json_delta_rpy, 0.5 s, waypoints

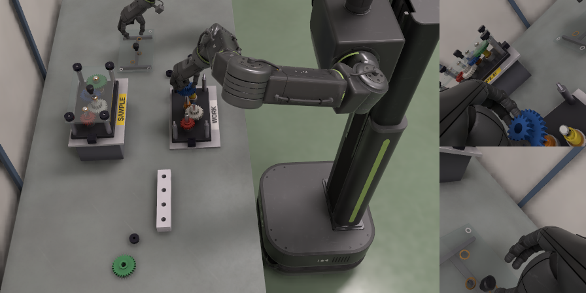R 669 -291 90, -1 0 -100, 98 18 0, 32, tips 12 17 105, 20 62 105, 6 62 105, -8 34 56, -18 33 50. L 499 -7 129, 0 0 -100, -100 -1 0, 26, tips 13 -18 104, 20 -58 105, 5 -56 106, -9 -36 47, -19 -35 43. Base. Camera 457 1000 1173, -3 -60 -80, -100 5 0

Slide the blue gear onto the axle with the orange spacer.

{"right": {"position": {"x": 0.4, "y": -0.2, "z": -0.3}, "rotation": {"roll": -0.1, "pitch": 0.0, "yaw": 0.0}, "thumb": {"thumb_x": 0.0, "thumb_y": 0.3, "thumb_z": 0.0}, "index": {"index_x": -0.1, "index_y": 0.4, "index_z": -0.1}, "middle": {"middle_x": 0.0, "middle_y": 0.1, "middle_z": 0.0}, "ring": {"ring_x": 0.0, "ring_y": 0.1, "ring_z": 0.0}, "little": {"little_x": 0.2, "little_y": -0.1, "little_z": 0.0}}, "left": {"position": {"x": -0.4, "y": 1.5, "z": -24.9}, "rotation": {"roll": 0.1, "pitch": -0.2, "yaw": 5.9}, "grip": 0.14, "thumb": {"thumb_x": 0.1, "thumb_y": -7.6, "thumb_z": -1.2}, "index": {"index_x": -1.1, "index_y": 4.2, "index_z": -0.7}, "middle": {"middle_x": 0.0, "middle_y": 3.9, "middle_z": -1.1}, "ring": {"ring_x": -0.1, "ring_y": -0.1, "ring_z": -0.2}, "little": {"little_x": 0.3, "little_y": 0.1, "little_z": 0.2}}, "base": {"forward": 0.0, "left": -0.1, "turn_left": 0.0}}
